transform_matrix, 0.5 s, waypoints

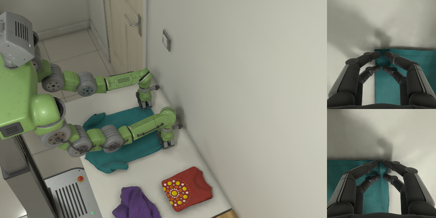R 605 -146 17, 0 0 -100, 0 -100 0, 10, tips 19 -15 145, 18 11 144, -18 11 144, -18 -11 144. L 605 136 17, 0 0 -100, 0 -100 0, 7, tips 18 14 145, 18 -10 143, -18 -10 144, -18 10 143. Base. Camera 91 -1032 1658, 29 53 -79, 90 -43 5
right matrix: 1.000 -0.003 0.001 0.605 -0.003 -1.000 0.002 -0.146 0.001 -0.002 -1.000 0.017; gripper: 0.010; thumb: 0.019 -0.015 0.145; index: 0.018 0.011 0.144; middle: -0.018 0.011 0.144; ring: -0.018 -0.011 0.144
left matrix: 1.000 -0.003 0.001 0.605 -0.003 -1.000 0.001 0.136 0.001 -0.001 -1.000 0.017; gripper: 0.007; thumb: 0.018 0.014 0.145; index: 0.018 -0.010 0.143; middle: -0.018 -0.010 0.144; ring: -0.018 0.010 0.143
base: 0.000 0.000 0.000

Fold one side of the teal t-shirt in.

right matrix: 1.000 -0.003 0.004 0.605 -0.003 -1.000 0.002 -0.146 0.004 -0.002 -1.000 0.028; gripper: 0.015; thumb: 0.019 -0.017 0.146; index: 0.018 0.014 0.146; middle: -0.018 0.015 0.146; ring: -0.018 -0.014 0.146
left matrix: 1.000 -0.003 0.001 0.605 -0.003 -1.000 0.001 0.136 0.001 -0.001 -1.000 0.028; gripper: 0.013; thumb: 0.018 0.016 0.146; index: 0.018 -0.013 0.146; middle: -0.018 -0.014 0.146; ring: -0.018 0.014 0.146
